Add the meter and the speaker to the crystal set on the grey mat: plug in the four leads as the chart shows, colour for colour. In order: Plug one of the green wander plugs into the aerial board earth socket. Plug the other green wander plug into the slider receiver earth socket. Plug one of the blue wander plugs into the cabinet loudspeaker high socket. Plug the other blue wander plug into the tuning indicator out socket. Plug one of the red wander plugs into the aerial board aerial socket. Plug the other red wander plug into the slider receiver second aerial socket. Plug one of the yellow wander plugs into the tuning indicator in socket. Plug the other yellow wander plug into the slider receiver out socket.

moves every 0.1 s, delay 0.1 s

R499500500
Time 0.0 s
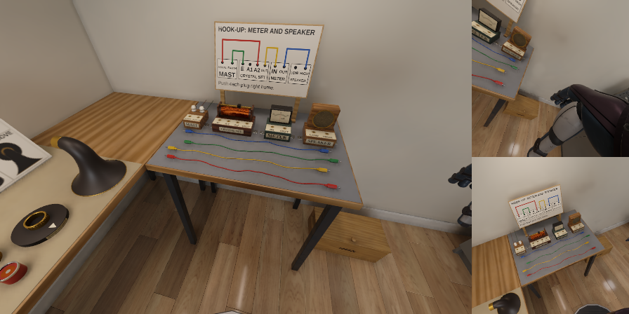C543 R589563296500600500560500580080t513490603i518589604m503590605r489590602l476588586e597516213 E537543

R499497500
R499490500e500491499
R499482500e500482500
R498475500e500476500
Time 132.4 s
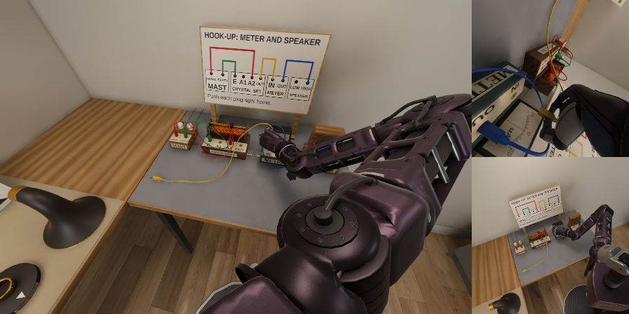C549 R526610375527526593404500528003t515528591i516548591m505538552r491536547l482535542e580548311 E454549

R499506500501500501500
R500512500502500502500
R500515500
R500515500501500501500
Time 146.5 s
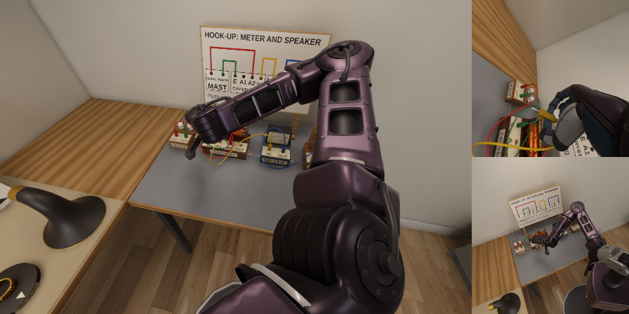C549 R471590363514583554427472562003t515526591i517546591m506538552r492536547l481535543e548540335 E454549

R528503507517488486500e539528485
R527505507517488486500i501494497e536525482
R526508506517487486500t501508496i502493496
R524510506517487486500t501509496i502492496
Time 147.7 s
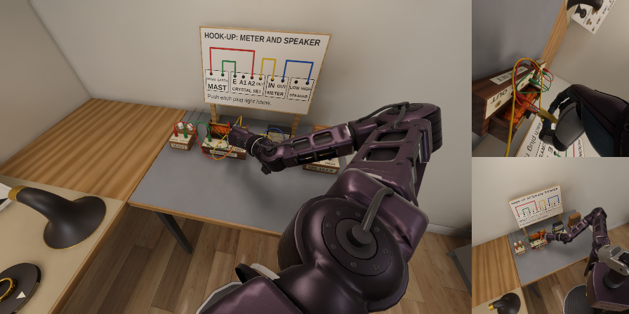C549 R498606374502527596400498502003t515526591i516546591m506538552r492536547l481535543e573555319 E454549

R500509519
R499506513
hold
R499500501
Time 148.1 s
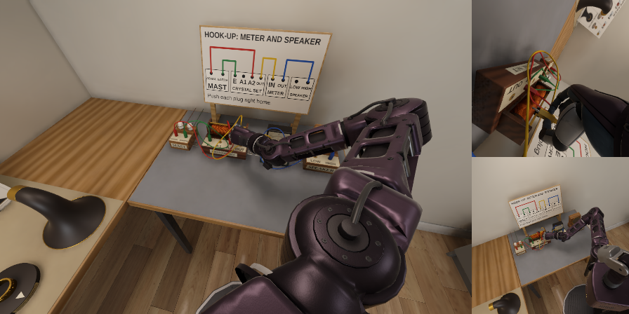C549 R498609381500526597400500500003t515526591i516546591m506538552r492536547l481535543e571555321 E454549

hold
hold
R500506499501500501500
R501512499501500502500
R501516499
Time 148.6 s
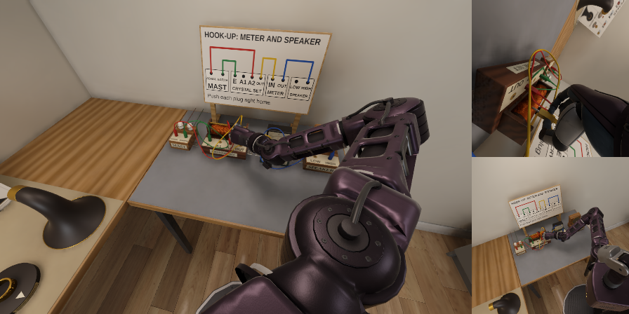C549 R498610382500526597400500501003t515526591i516546591m506538552r492536547l481535543e570555321 E454549

R500515499500500501500
R500513499
R500511499t500507497i501493497
R499507499
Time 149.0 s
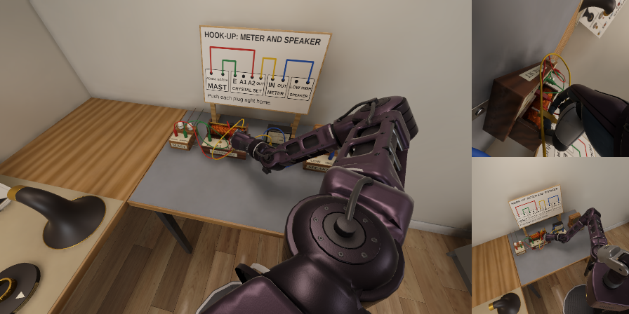C549 R499616381500526597400498500003t515526591i516546591m506538552r492536547l481535543e567556324 E454549

R499505499
R499504499
R499503500
Rt501508497i499492496
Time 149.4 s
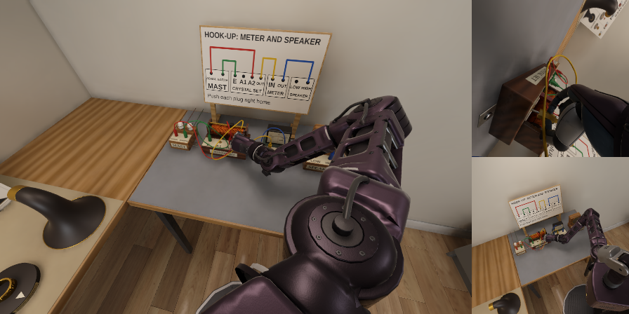C549 R498619381500525597400498500003t514526591i518546592m506538552r492536547l481535543e565557325 E454549

Rt502510496i500491495
Rt503511495i502490494
Rt503513494i502489493
R500501499t503514493i502488492
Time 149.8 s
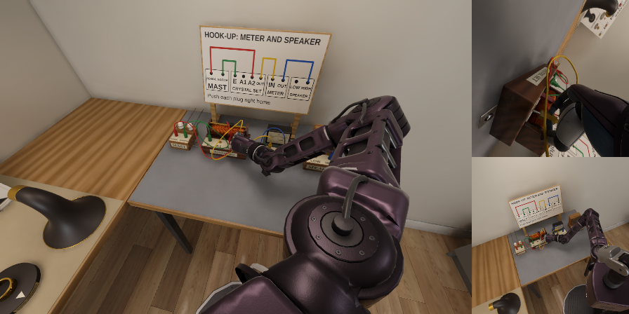C549 R498619382500525597400498500002t513526590i516545592m506538552r492536547l481535543e565557326 E454549

R500499499t504515493i503487492
R500496499
R500494500
R500494499t502511496i502490495
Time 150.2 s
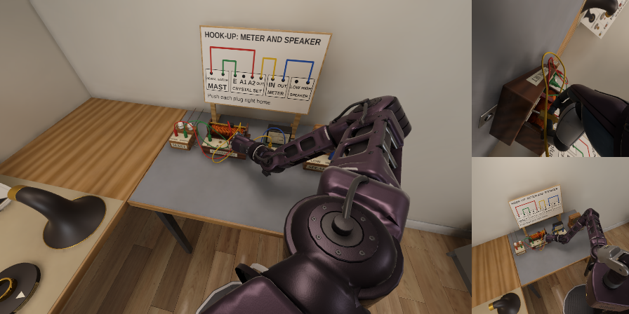C549 R499619381500526597400498500002t513527590i516545591m506538552r492536547l481535543e566557325 E454549

R500496499t501507497i501493497
hold
hold
hold
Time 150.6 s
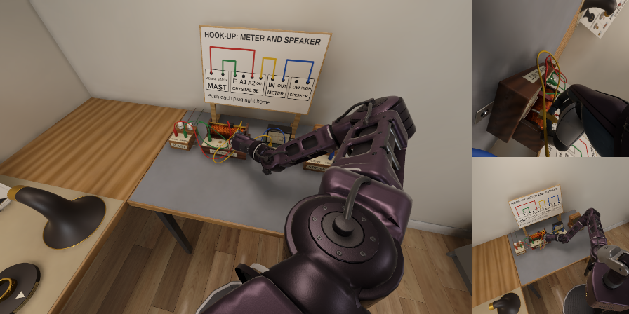C549 R499617381500526597400498500003t513526591i516546592m506538552r492536547l481535543e567557324 E454549

hold
R498500499
R497500499
R497501499
R497502499
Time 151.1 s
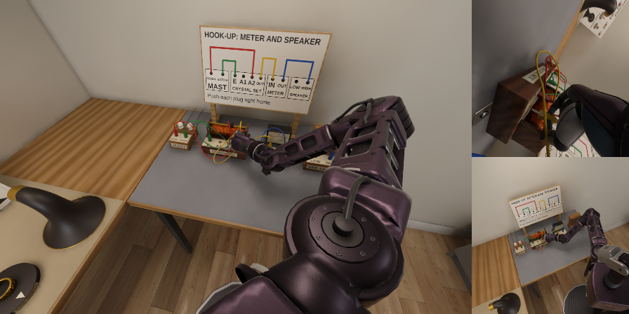C549 R498617381500526597400498500003t513526591i516546592m506538552r492536547l481535543e566557325 E454549

R498504498
R498505499
R499504499
R499503500
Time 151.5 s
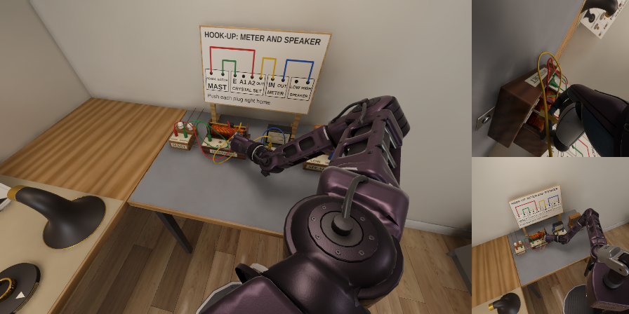C549 R498619381500526597400498500003t513526591i516546592m506538552r492536547l481535543e565557325 E454549

hold
hold
R500500499
hold
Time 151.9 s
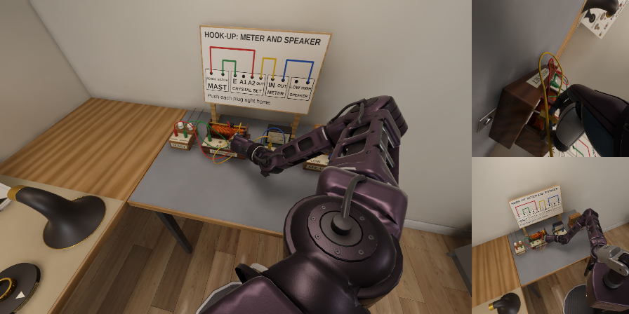C549 R498619381500526597400498500003t513526591i516546592m506538552r492536547l481535543e564557326 E454549

hold
R502500500500500501500t502509496i502491495m500500501
R503500500500500502500t502512495i502489494
R503501500t503512494
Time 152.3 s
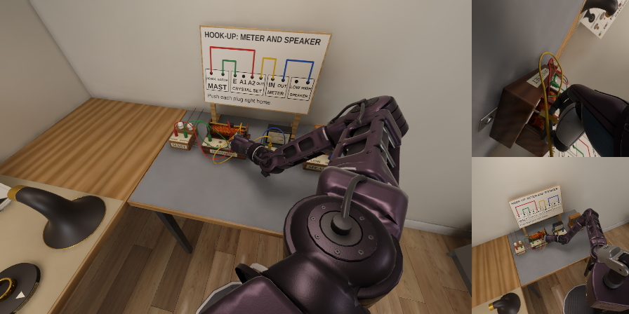C549 R498619381499526597400496500002t513526591i516546592m506538553r492536547l481535543e565557326 E454549

R501503500500500501500t503515493i503487492
R500505500500500501500t503516491i503484489
R500506499t503518490i504483488
R500506499500500501500t504520488i505481486
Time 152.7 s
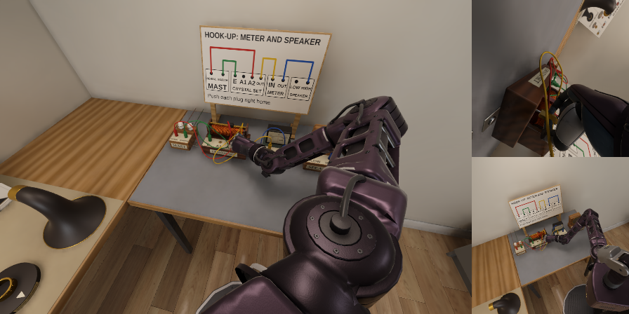C549 R499620382499526597400495500002t513527590i516546592m506538553r492536547l481535543e564558326 E454549

R500505500t504522487i505480484
R500506500500500501500t504522486i505479483e499505499
R501507500500500501500e499505500
R501508499500500501500
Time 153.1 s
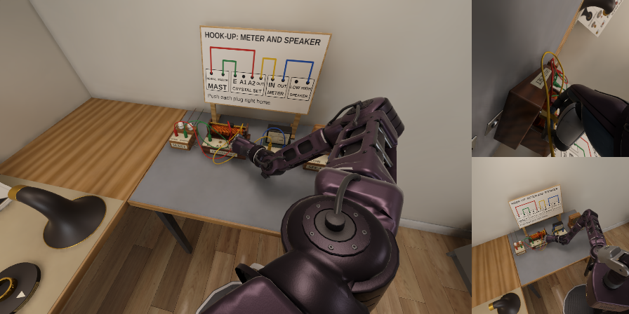C549 R499621382499525597400493501001t512528590i516546592m506538553r492536547l481535543e564559327 E454549

R501508500
R501510500499500501500
R501510500
hold
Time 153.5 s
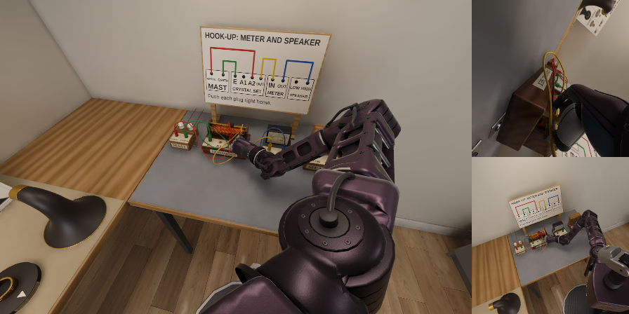C549 R499623382498525597400490501000t511529589i516546592m506538553r492536547l481535543e563560327 E454549

hold
R501503500t507520488
R501501499t506515493i504485489m500500502r500499501l500500501
R501500498t504503499i500499496m500499506r500499503l501498504
R500499497t503493501i499510499m500499507r500498507
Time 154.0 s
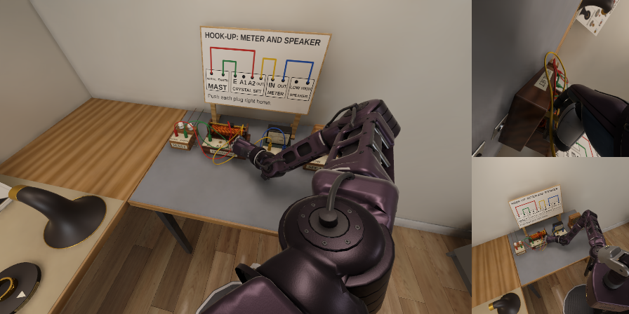C549 R499623382498526597400490501000t511529589i515547592m506538554r492536547l481535543e563560327 E454549

Rt503491502i499511499m500500504r500499504l500499503
Rt502491502i499510500m500500502
Rt500496500i499504500m500500503r500500502l500500501
Rt500500499l500500501
